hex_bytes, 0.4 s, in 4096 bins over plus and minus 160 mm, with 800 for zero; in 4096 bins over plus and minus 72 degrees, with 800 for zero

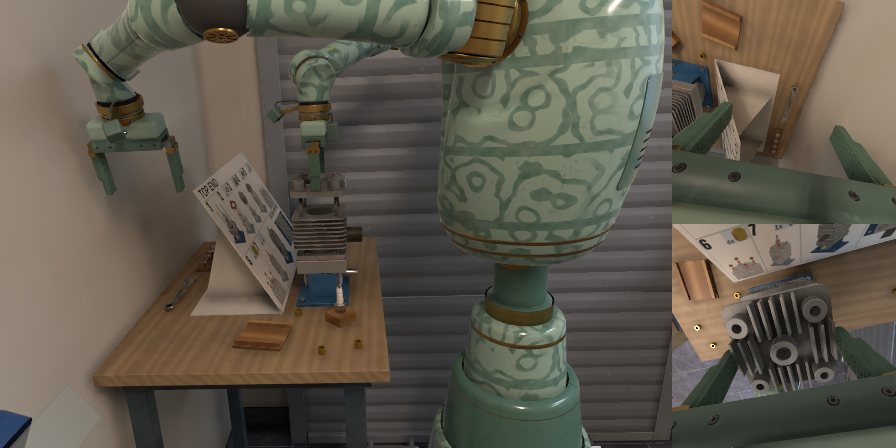R -48 231 1032, 0 100 -1, 5 1 100, 105. L -336 188 845, 1 96 27, -100 0 4, 110. Base. Camera 485, -1 31 95, 100 4 0

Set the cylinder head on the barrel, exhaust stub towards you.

8017FD881800800800246800800800800800800000800800800
